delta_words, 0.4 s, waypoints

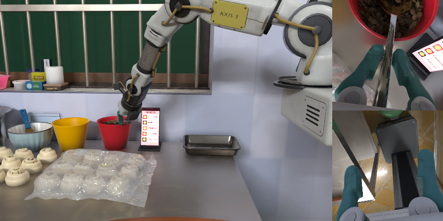R 470 70 929, 0 100 0, 100 0 -6, 72. L -146 258 996, -33 75 57, 87 0 49, 10. Camera 388, 0 22 98, 100 0 0

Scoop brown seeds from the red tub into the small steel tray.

R right 0 tipaway 0 L right 4 down 9 near 7 tipaway 14 tipleft 8 close 3
